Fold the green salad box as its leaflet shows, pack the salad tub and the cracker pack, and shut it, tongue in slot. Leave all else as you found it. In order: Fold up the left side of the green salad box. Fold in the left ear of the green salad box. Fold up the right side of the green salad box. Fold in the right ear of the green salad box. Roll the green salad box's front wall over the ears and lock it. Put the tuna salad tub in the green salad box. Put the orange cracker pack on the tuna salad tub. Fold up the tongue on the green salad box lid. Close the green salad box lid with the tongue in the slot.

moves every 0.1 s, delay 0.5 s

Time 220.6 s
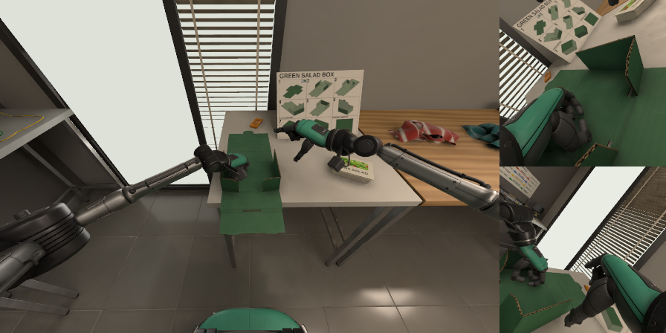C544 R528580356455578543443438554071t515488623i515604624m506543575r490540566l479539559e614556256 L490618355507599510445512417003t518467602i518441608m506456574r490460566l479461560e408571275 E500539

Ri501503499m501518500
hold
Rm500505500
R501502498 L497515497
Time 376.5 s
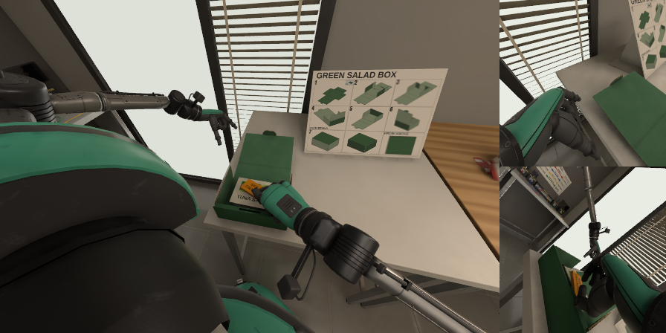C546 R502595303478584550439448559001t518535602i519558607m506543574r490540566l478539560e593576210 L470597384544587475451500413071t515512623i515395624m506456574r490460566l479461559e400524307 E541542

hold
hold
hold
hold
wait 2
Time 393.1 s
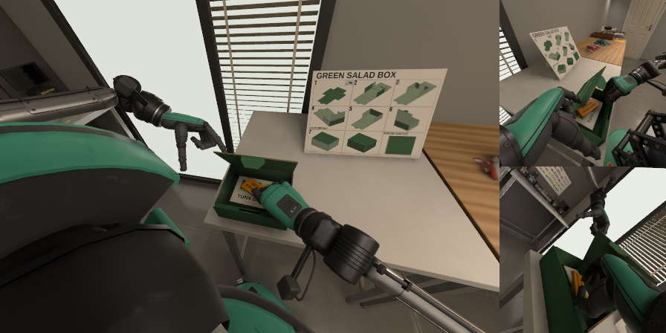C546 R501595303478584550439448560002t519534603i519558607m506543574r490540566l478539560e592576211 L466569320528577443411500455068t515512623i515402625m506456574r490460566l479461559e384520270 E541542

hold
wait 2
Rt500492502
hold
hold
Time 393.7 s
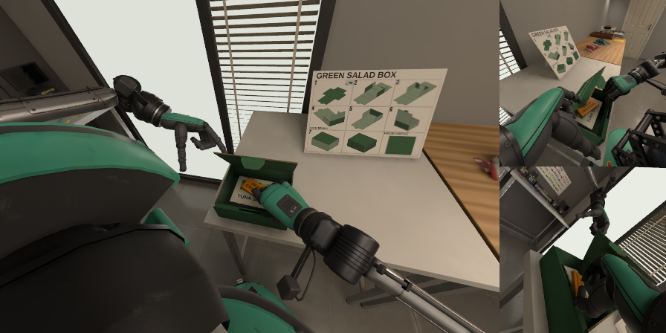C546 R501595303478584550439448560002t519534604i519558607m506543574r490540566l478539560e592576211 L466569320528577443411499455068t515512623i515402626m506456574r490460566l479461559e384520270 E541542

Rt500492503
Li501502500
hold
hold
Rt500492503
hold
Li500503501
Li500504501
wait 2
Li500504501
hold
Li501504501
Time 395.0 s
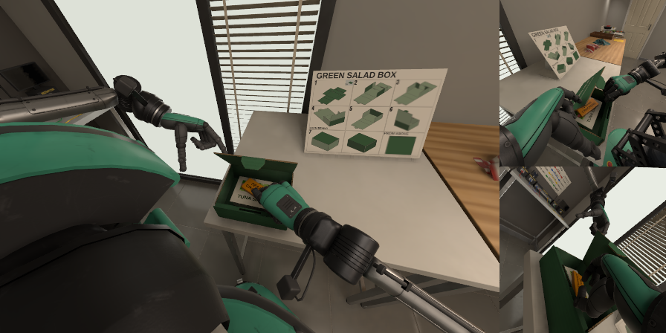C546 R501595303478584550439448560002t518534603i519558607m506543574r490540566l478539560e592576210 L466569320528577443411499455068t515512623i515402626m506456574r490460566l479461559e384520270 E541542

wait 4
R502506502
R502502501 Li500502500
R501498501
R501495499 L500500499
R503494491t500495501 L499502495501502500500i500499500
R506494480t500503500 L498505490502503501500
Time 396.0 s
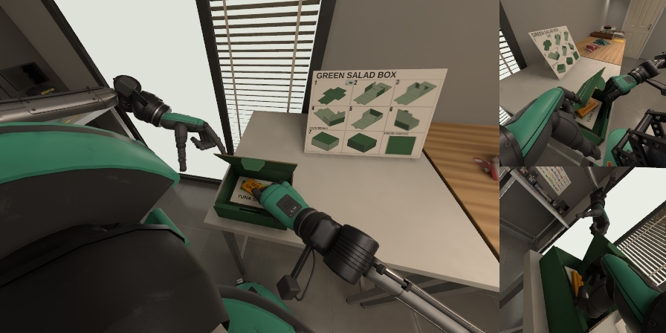C546 R501595303478584550439448560002t518534603i519558607m506543574r490540566l478539560e592576211 L466569320528577443411499455067t515512623i516404626m506456574r490460566l479461559e384520270 E541542

R508496472501498501500t499507500 L497508487503504501500
R508498469501494503500t499508500 L497509486503505502500
R507500471500488505500t500506499 L496512486504507502500
R506501474500484507500 L495516486506508503500
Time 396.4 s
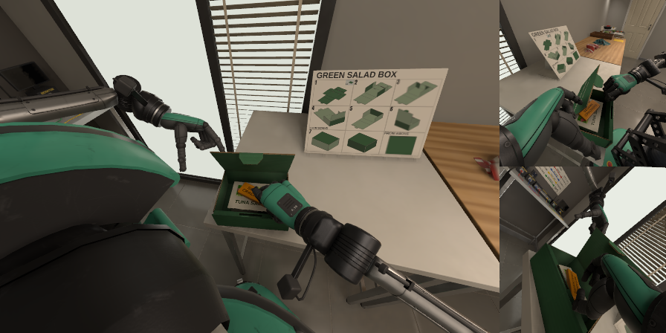C546 R502594302478583550439448560009t518527606i519558607m506543574r490540566l478539560e593576209 L465569320528577442411499455066t515512623i516406626m506456574r490460566l479461559e384520269 E541542

R505501477500483508500t500502500 L495518488506509502500
R505501479501484509500 L496518490504508502500i499502501
R506500480501484509500 L496517491503508502500
R509501480500484509500e509420530 L496517492503507502500i499503500
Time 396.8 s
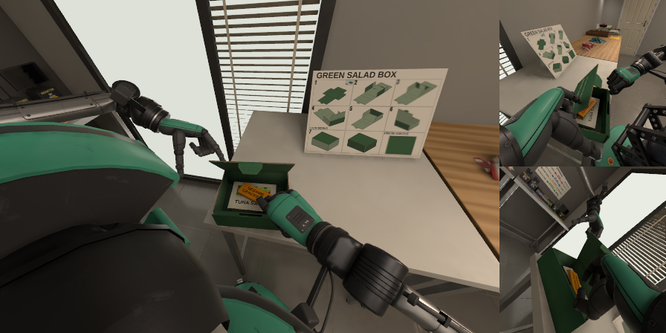C546 R505592291473582550438445556003t517533606i519558607m506543574r490540566l478539560e600571199 L464572315524579444408500461067t515512623i516404626m506456574r490460566l479461559e384520267 E541542

R509502485499487506500e502445522 L497516494503506501500i499502500
Re499475512 L498515495502505501500i499500500
L499510496
hold
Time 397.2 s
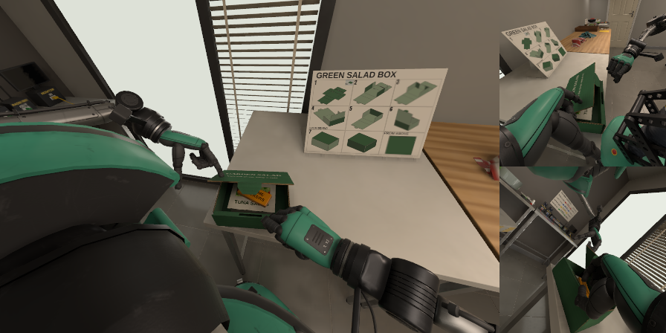C546 R506592281453577543434437540000t518536606i519558607m506543574r490540566l478539560e609547201 L462579311516584448404500472067t515512623i516403626m506456574r490460566l479461559e384520266 E541542

R500500500 Li500499499
Li501497499
Li501496498
Li501496499
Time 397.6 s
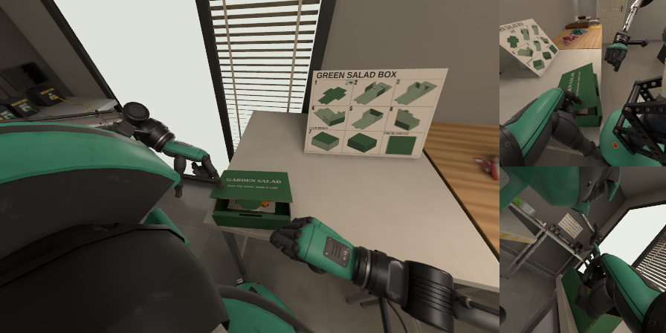C546 R508592276442573536433432531000t518536606i519558607m506543574r490540566l478539560e610534206 L461585308511586449402500479067t515512623i515403626m506456574r490460566l479461559e384520267 E541542

hold
Li500499500
Li500501500
Li500502500
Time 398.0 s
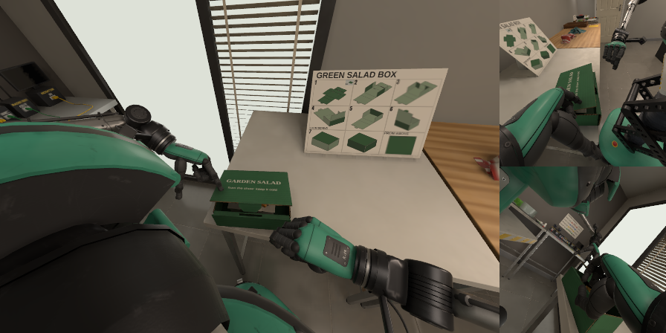C546 R508592276442573536433432531000t518536606i519558607m506543574r490540566l478539560e610533207 L461586308510586449402500480068t515512623i515401626m506456574r490460566l479461559e384520267 E541542

L500501500i500502501
L500503499i500503501
L500505499i500504501
L500506499
L499506499
L499505499i499503501
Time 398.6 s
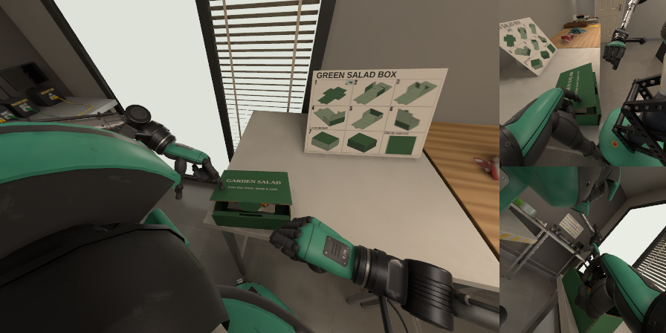C546 R508592276442574536433432531000t518536606i519558607m506543574r490540566l478539560e610533207 L461586308510586449402500480069t515512623i516399625m506456574r490460566l479461559e384520267 E541542

L499505499
L500505499i499503501
L500505499
L500505499i500502500
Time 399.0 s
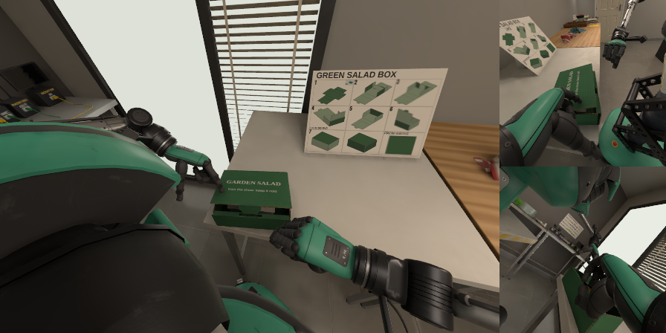C546 R508592276442574536433432531000t518536606i519558607m506543574r490540566l478539560e610533207 L461588308510586449402500480068t515512623i516401625m506456574r490460566l479461559e384520267 E541542

L500505499i500501500
L500505500i500500499
L500505500
L499505499
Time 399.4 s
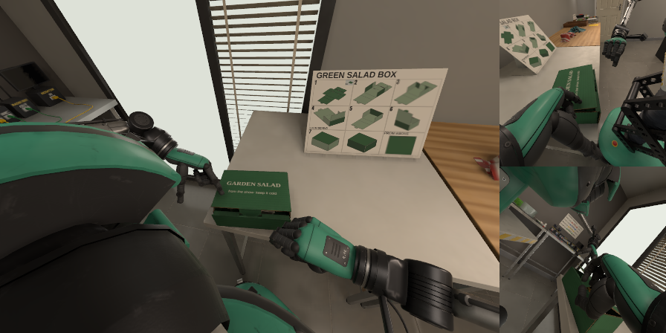C546 R508592276442574536433432531000t518536606i519558607m506543574r490540566l478539560e610533207 L460590307510586449402500480067t515512623i515402626m506456574r490460566l479461559e384520268 E541542

L499504499
Li500502501
L500499500i500503502
Li500504501
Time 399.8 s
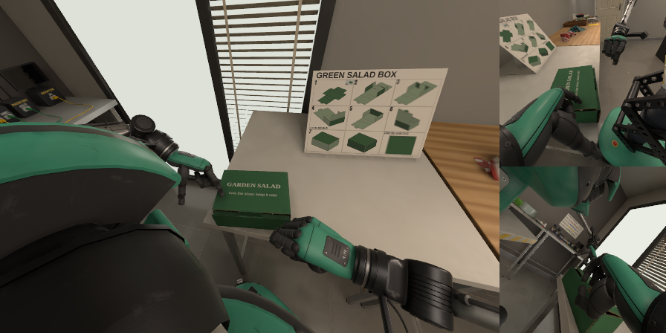C546 R508592276442574536433432531000t518536606i519558607m506543574r490540566l478539560e610533207 L461592307510586449402500480067t515512623i515403626m506456574r490460566l479461559e384520268 E541542

Li500502501
Li499494498
Li499492498
Li500493498
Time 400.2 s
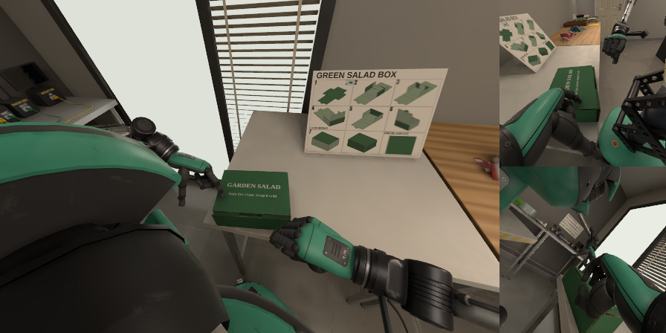C546 R508592276442574536433432531000t518536606i519558607m506543574r490540566l478539560e610533207 L460593307511586449402500480068t515512623i516402626m506456574r490460566l479461559e384521269 E541542

Li500494498
hold
hold
L500500500
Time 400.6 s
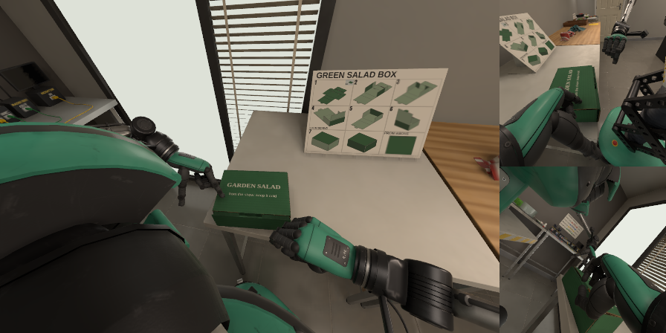C546 R508592276442574536433432531000t518536606i519558607m506543574r490540566l478539560e610533207 L460593307510586449402500480068t515512623i515401626m506456574r490460566l479461559e384520268 E541542

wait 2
L500500500
L500502500
L500503500
L500503500
L500503500i500497499
hold
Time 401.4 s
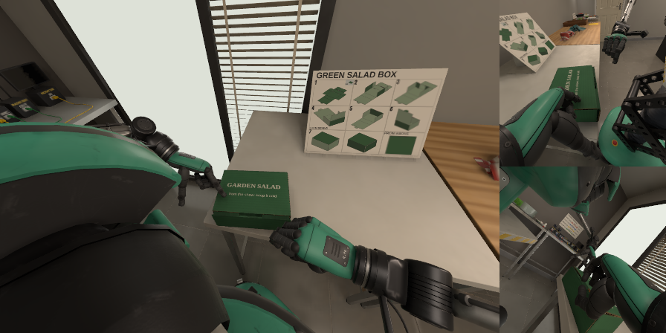C546 R508592276442574536433433531000t518536606i519558607m506543574r490540566l478539560e610533207 L460593307510586449402500480070t515512623i515397625m506456574r490460566l479461559e384520269 E541542

Li499497499
hold
Li498498499
R506497501t500494500i499506500 L501498500i498498499
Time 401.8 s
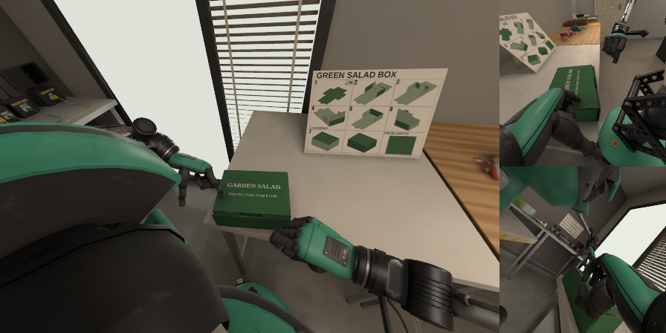C546 R508592276442574536433432531000t518536606i519558607m506543574r490540566l478539560e610533207 L460594307511586449402500480070t515512623i516396624m506456574r490460566l479461559e384521269 E541542

R517491503499500500500t499488500i498512500 L501492500
R527486504499500499500t499485501i498516500 L499485500
R530484505499500499500t498483504i498517504 L494480500i500501500
R530485505499500499500t497485511i498517512 L488475500i501501501
R530485505499500499500t498485515i499517517e500477486 L482471501
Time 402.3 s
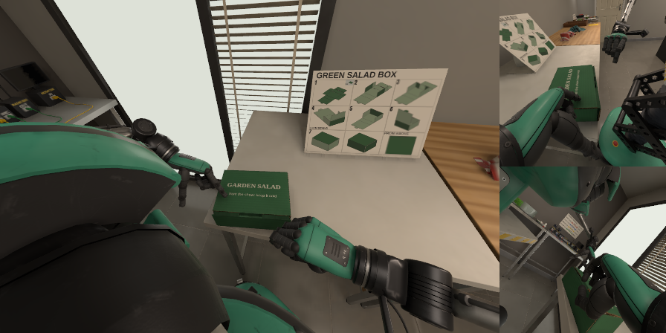C546 R509592276442573536433432531002t518535606i518560607m506543574r490540566l478539560e610532207 L460594307511586450402500480072t515512623i515394624m506456574r490460566l479461559e384521269 E541542

R530484505498500499500t502482513i500513512e502485480 L477472505499498499500
R531484505t501482507i500515504e501490481 L474478511498492496500
R531484505499500499500t500484501i500512499e501494482 L472484515497486493500
R531485505499501499500i500509498e501495481 L471488517496483492500
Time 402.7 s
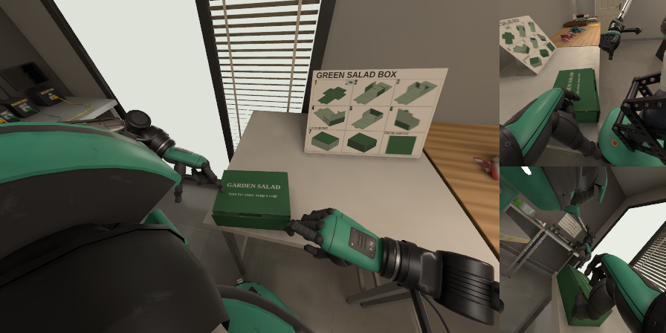C546 R520586278443574535433433532033t516515611i515581613m506543574r490540566l478539560e609519203 L458586307510586450402500480072t515512623i515394623m506456574r490460566l479461559e384519265 E541542

R525486504499501499500t499495499e501498484 L476490514496486494500
R513495502i500503499 L487496507497493497500
L497498503
hold
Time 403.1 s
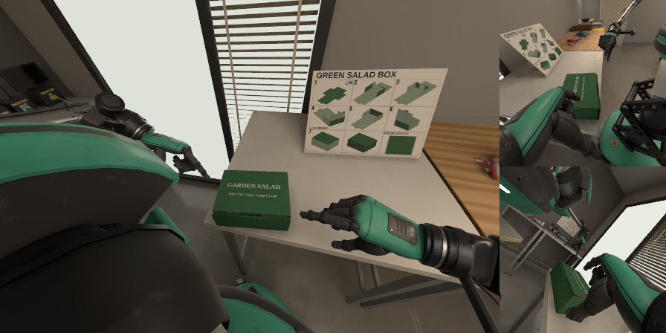C546 R531580280444575534432435533062t516495624i515601625m506543574r490540566l478539560e610515197 L450577310517585450404503473072t515512623i515394623m506456574r490460566l479461559e383518258 E541542

hold
hold
hold
L500500499
